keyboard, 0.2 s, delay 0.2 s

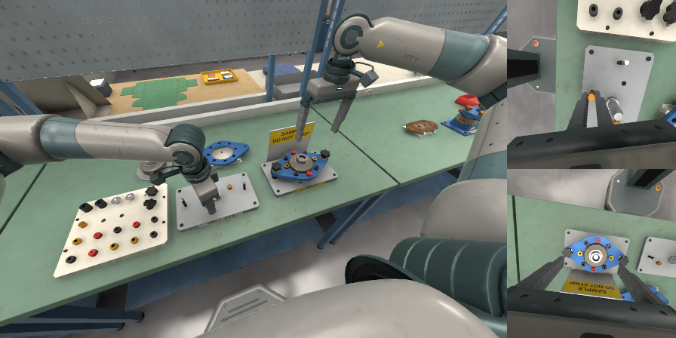R 210 333 464, 0 100 0, -95 0 -33, 128. L -140 488 274, 0 100 0, -56 0 83, 16. Base. Camera 528, 0 74 67, 100 0 0

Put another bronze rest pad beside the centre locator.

L> f4 x16
